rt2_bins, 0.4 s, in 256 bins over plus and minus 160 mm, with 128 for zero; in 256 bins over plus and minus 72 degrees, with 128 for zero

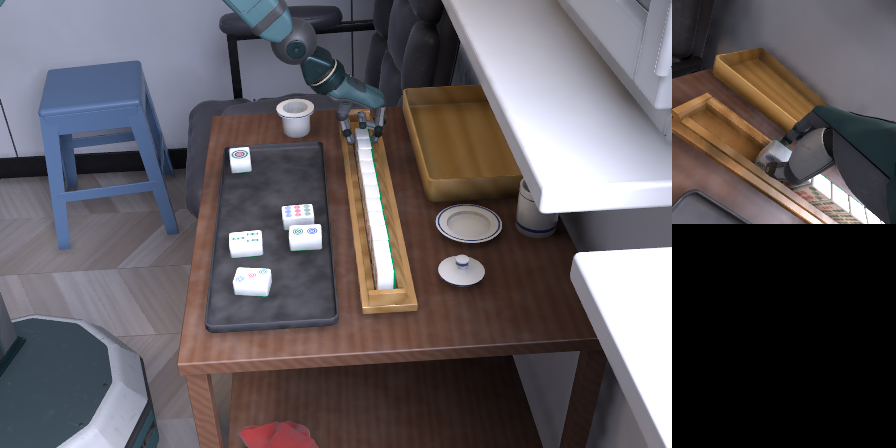R 717 264 59, -2 9 -100, 97 24 0, 15, tips 16 26 125, 16 67 126, 7 45 66. Camera 930 -972 779, -17 79 -59, 98 19 -3

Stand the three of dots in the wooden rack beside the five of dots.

0 126 122 142 128 128 128 143 127 116 128 128 141 128 128 128 133
